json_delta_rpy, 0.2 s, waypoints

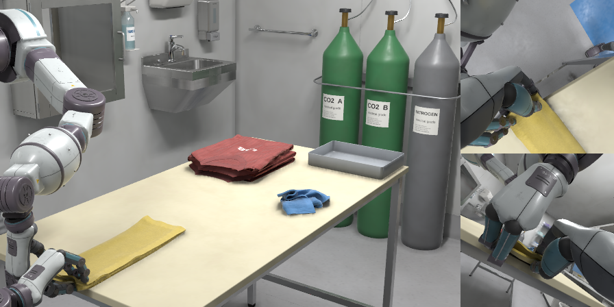R 767 -206 28, -1 82 -57, 0 57 82, 3, tips 21 38 153, 30 61 154, 6 61 155. L 671 -209 28, 0 79 -61, 0 61 79, 5, tips 22 -56 152, 30 -79 154, 6 -83 153. Base. Camera 1885 -1125 764, -56 77 -29, 81 59 0

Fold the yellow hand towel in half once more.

{"right": {"position": {"x": 0.1, "y": 2.0, "z": 10.8}, "rotation": {"roll": -2.2, "pitch": 0.0, "yaw": -0.1}, "grip": 0.00, "thumb": {"thumb_x": 1.0, "thumb_y": 15.1, "thumb_z": -4.2}, "index": {"index_x": -1.3, "index_y": -10.0, "index_z": -4.5}, "middle": {"middle_x": 0.5, "middle_y": -6.0, "middle_z": -3.1}}, "left": {"position": {"x": 0.3, "y": 2.3, "z": 11.6}, "rotation": {"roll": -1.7, "pitch": -0.1, "yaw": -0.1}, "grip": 0.00, "thumb": {"thumb_x": 1.0, "thumb_y": -12.1, "thumb_z": -4.4}, "index": {"index_x": -0.3, "index_y": 9.0, "index_z": -2.7}, "middle": {"middle_x": 0.0, "middle_y": 1.2, "middle_z": -0.3}}, "base": {"forward": 0.0, "left": 0.1, "turn_left": 0.0}}
